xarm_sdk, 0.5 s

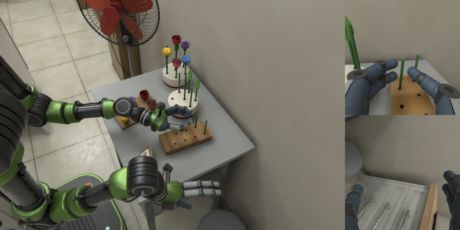R 447 -422 891, 76 -42 -49, 43 -24 87, 126, tips 0 -75 146, 12 74 147, -12 74 147. L 597 -150 888, 93 -33 -13, -34 -94 -3, 15, tips 0 17 146, 12 -16 147, -12 -15 146. Base. Camera 213 -594 1606, 36 52 -77, 83 -55 2
right.set_servo_cartesian([446.8, -422.4, 891.4, 119.6, -0.1, 61.1])
right.set_gripper_position(850)
right.move_thumb(0.0, -74.9, 145.6)
right.move_index(11.5, 73.7, 146.7)
right.move_middle(-11.5, 73.7, 146.7)
left.set_servo_cartesian([597.1, -150.3, 888.2, -167.1, -82.2, -32.7])
left.set_gripper_position(103)
left.move_thumb(0.0, 16.7, 145.6)
left.move_index(11.5, -15.9, 147.0)
left.move_middle(-11.5, -15.3, 146.2)
base.move(0.0, 0.0, 0.0)

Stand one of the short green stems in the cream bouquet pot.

right.set_servo_cartesian([446.5, -422.2, 891.6, 119.5, -0.1, 61.1])
right.move_index(11.5, 73.6, 146.8)
right.move_middle(-11.5, 73.6, 146.8)
left.set_servo_cartesian([612.9, -155.7, 879.4, -167.5, -82.2, -32.4])
left.set_gripper_position(107)
left.move_thumb(0.0, 16.8, 145.5)
left.move_index(11.5, -15.7, 147.0)
left.move_middle(-11.5, -15.5, 146.2)
